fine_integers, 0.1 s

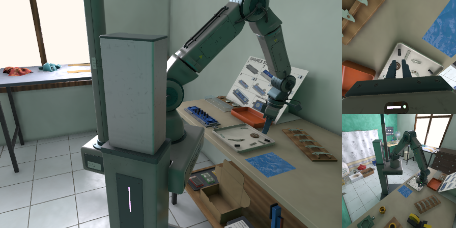R 355 -364 55, 2 12 -99, -98 21 1, 15. Base. Camera -671 -270 533, 87 29 -40, 33 -94 2
35484,-36362,5479,-19075,23717,1282,1487,0,0,0

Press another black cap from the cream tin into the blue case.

35268,-36903,4462,-18788,23551,1410,1487,-3,-7,4
